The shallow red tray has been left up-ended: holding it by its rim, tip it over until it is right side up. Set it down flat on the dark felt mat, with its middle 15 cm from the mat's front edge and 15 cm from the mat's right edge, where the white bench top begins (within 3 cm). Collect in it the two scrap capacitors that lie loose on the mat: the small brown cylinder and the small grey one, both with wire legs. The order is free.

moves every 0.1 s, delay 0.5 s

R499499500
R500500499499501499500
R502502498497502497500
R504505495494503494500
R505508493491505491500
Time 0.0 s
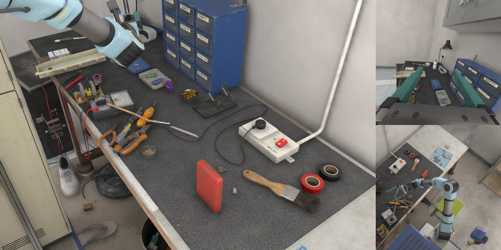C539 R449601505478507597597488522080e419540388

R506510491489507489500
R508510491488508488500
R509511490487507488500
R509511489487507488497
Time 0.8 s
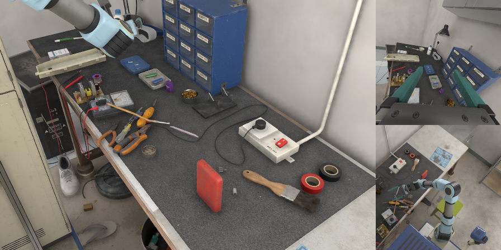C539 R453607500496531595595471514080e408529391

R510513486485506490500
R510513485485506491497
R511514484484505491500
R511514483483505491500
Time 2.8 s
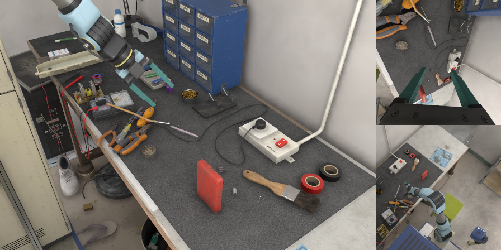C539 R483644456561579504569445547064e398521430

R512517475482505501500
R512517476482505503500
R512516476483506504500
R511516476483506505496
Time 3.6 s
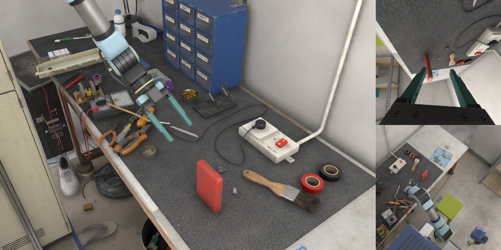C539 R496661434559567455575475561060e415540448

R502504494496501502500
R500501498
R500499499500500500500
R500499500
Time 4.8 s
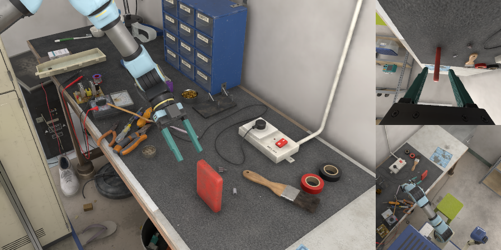C539 R501669423546559433583500556048e426555451

R508512486500499500497
R507509488
R504506491500499500500
R502503495
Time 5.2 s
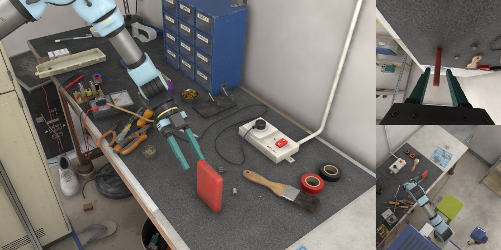C539 R505674417546559434582500557035e429560449

hold
R500499500
R500498500500500500483
hold
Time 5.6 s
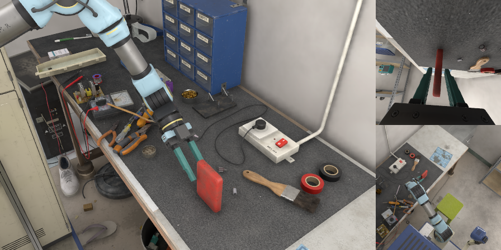C539 R508678412547559434581500558032e432564447

hold
hold
hold
hold
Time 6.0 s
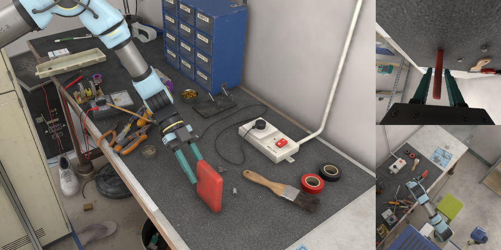C539 R508679411547559434581500558029e432564447

R499500500500500500496
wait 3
R499497500502501498500
R499495500504503496500
R501490499507505493500
R502488498510507490500
R504489496511508488500
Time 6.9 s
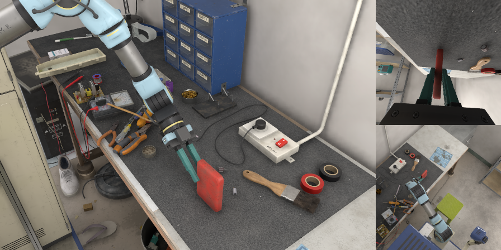C539 R508679411547559434581500558017e432564447

R506491495511508487500
R507493494512508487500
R507494493512508488500
R508495492512508488500
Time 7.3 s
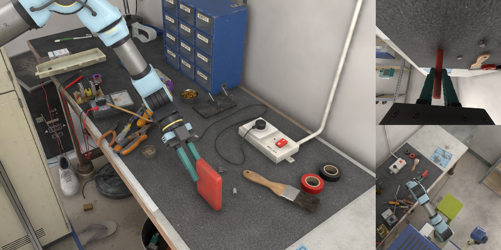C539 R508676411548560437584489553017e431560445

R509496492511508487500
R509498492511509487500
R508499493512508488500
R508499493512508488500
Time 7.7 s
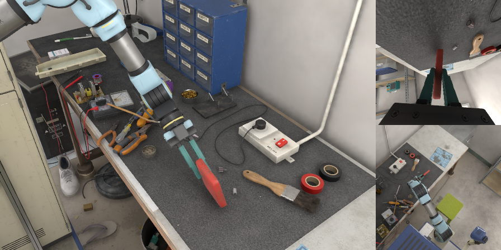C539 R511673409552562441585464538017e430557442

R508499492512508487500
R509500493512508487500
R509501492512509487500e504504492
R509501493512509487500
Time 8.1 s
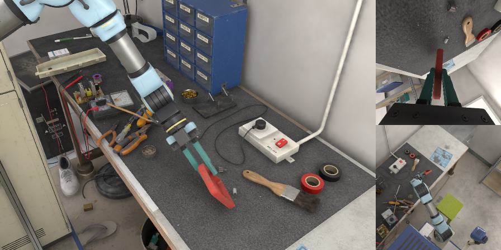C539 R515672406556562445581444519017e431556439

R508502493511508488500
R508502492511508488500
R508503493512508487500
R508504493512508487500
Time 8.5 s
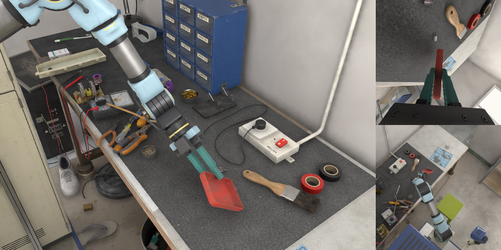C539 R519672402561561449569428497017e433557435

R507505493512508487500
R507506494512508487500
R506507494512508487500
R505510495512508488500
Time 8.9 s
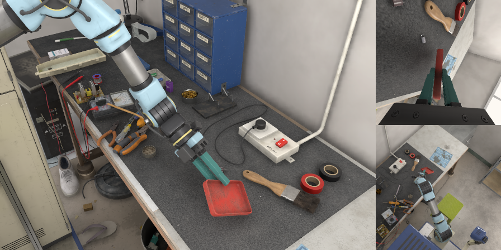C539 R523673399566558451553419475017e435560429

R503512497511508488500
R501513501507505492500
R499512503503502496500
R498511505501501499500
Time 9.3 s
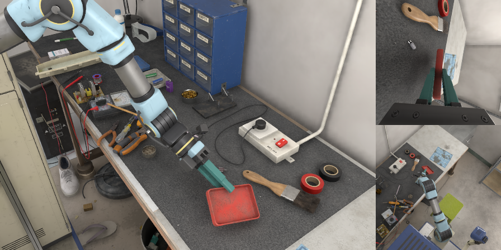C539 R527676396570554453533417454017e438564422

R498511506
R498508504
R498505503
hold
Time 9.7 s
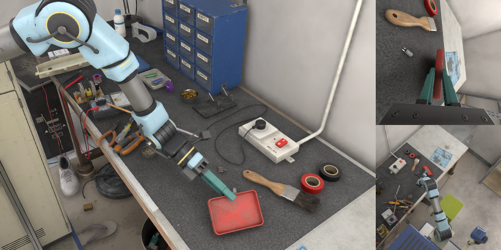C539 R528682396573549453516421441017e441570418

hold
hold
R500500500
R499502501
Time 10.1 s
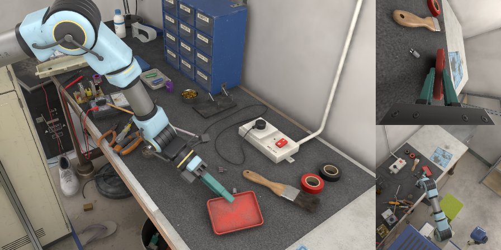C539 R527686398573549453515421441017e442573420

R499504502
R499506502
R499505501
R500502501501500500510
R500500501501500500506
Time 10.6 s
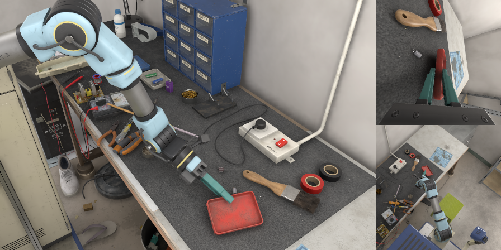C539 R527686398573549453516421441017e442574420

hold
hold
hold
hold
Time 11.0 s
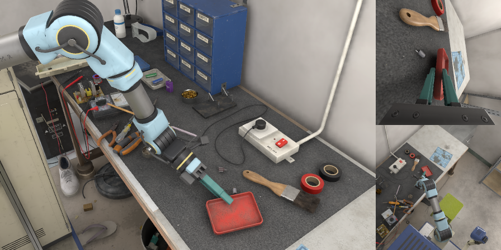C539 R527689399573550453516421441017e443575420

hold
hold
R500498500
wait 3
R499499501
R499499504
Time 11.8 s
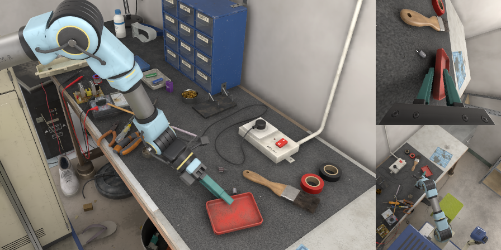C539 R527689399573550454516421440023e443575420

R498499507
R497497510500500500503
R496490513504500499500
R496483515508500498503
R495482517513500498500
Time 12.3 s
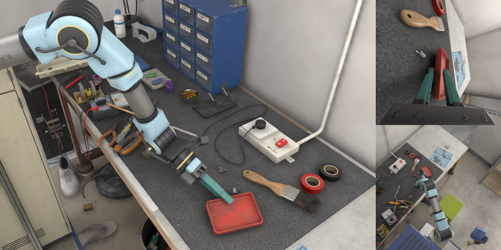C539 R527689400573550454516421440023e443575420

R495486519517500498503
R495491519518500498500
R495495520518499498503
R495497520518499498500
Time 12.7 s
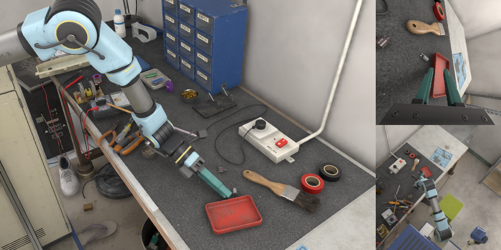C539 R525685405574552457515425436029e441571421

R496497520518500497500
R495499521518500497500
R495501520518499498500
R495502520518499498500
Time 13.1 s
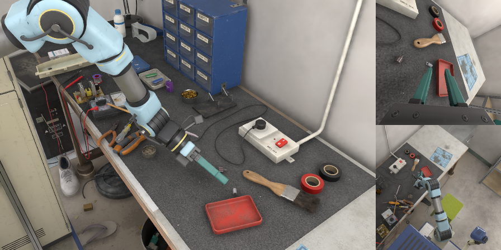C539 R523681414575559472513444418035e438563413

R496502520518499497500e500510473
R496503519518499497500
R495503517516499498500
R497501513512500498500
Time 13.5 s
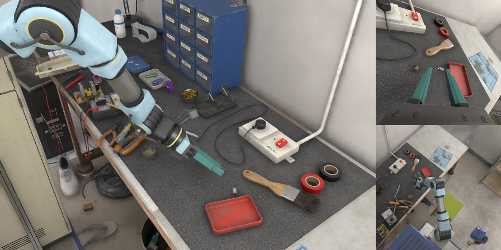C539 R521681423577562488512468406035e437563402

R498501509508500499500
hold
hold
R499499500
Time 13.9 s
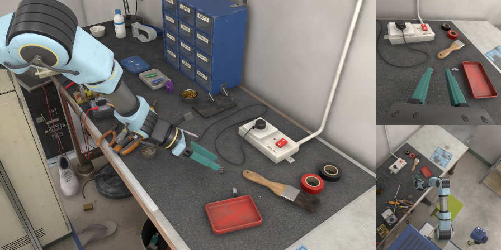C539 R519682431580560505512493401035e437568390

hold
R500499500
R502502500
R504506501500500500496
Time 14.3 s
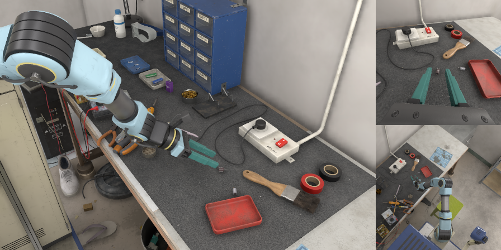C539 R519682434580559509512500401035e437570387

R509511501
R512515501
R510516501
R508513501
R505508501
R502504501
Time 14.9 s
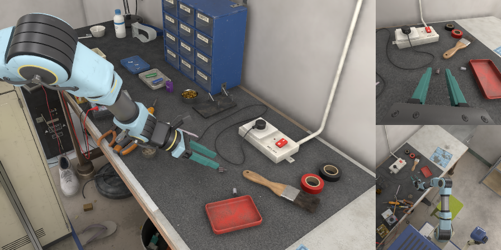C539 R520684434580559509512500401031e439573387

R500501500
hold
R500499499500500499479
hold
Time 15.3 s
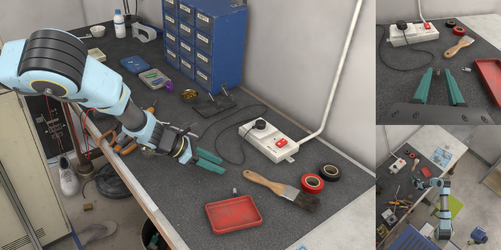C539 R525691434580559509512500401031e441580388

hold
hold
R499499500500500500497
hold
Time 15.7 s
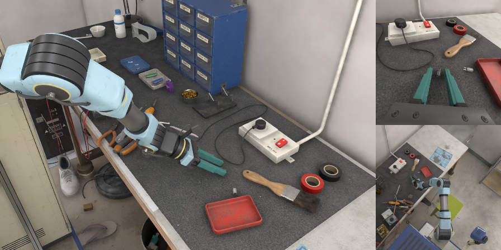C539 R525692435580559509512500401031e441581388

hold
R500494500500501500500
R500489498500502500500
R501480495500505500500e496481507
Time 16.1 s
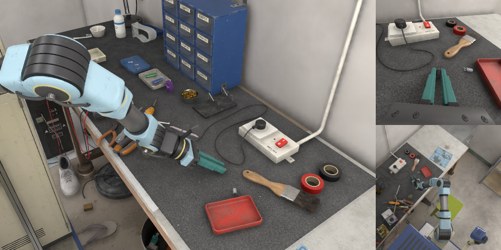C539 R525692434581559509512500401011e441581388

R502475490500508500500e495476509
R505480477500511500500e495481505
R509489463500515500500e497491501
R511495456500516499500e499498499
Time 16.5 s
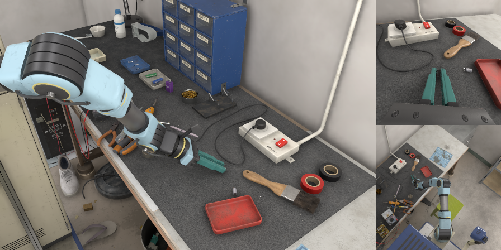C539 R525690434581559508510500401011e441579389

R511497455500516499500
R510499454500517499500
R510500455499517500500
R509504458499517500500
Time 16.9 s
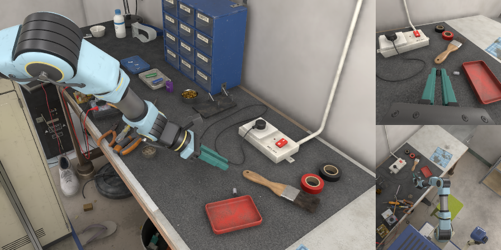C539 R528682424581559495494500400012e439572390

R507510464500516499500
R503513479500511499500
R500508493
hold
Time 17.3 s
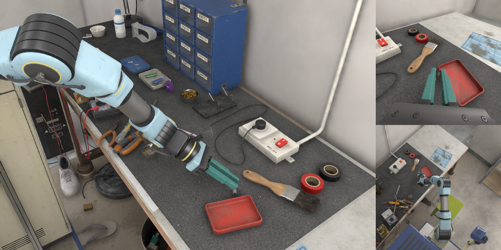C539 R533682404577558475469500405009e439573390

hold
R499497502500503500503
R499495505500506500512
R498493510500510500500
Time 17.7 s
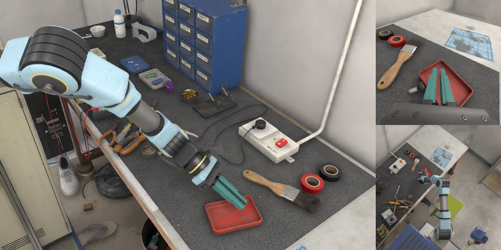C539 R535686394573557463454500411007e441578390

R497490513500515500511
R496489516500518500500
R496490517500519500507
R495492518500519500500
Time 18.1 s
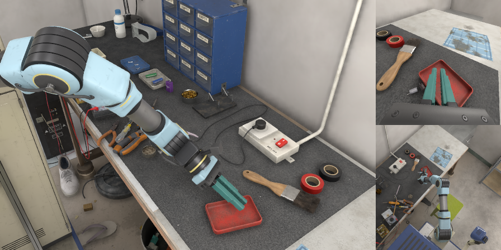C539 R535686395571557459450500413018e442578392

R495494519500518500500
R495497520500518500500
R496500520499519500500
R496502521500519500500
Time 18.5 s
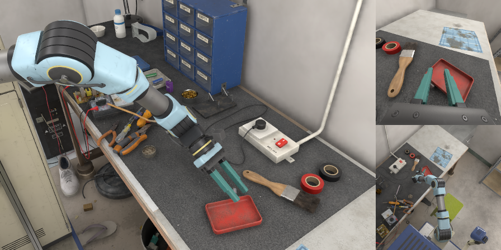C539 R534682401559558443430501429035e444580403

R495503519500516500503
R496502514500512500500
R497502510500508500500
hold
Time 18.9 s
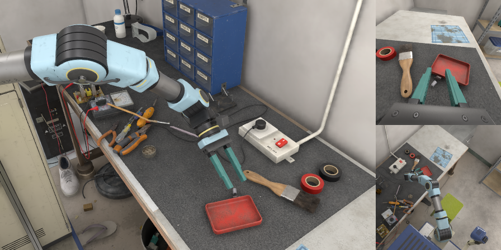C539 R532681410540558429413500451035e446589415

hold
R500498499
R500499500500500500500
hold
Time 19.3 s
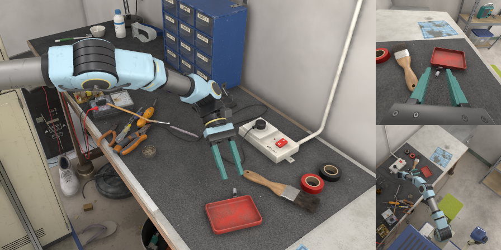C539 R530682417525558423405500469038e447600425

hold
hold
R500502498500500500497
R501506495500500500494
R502512491
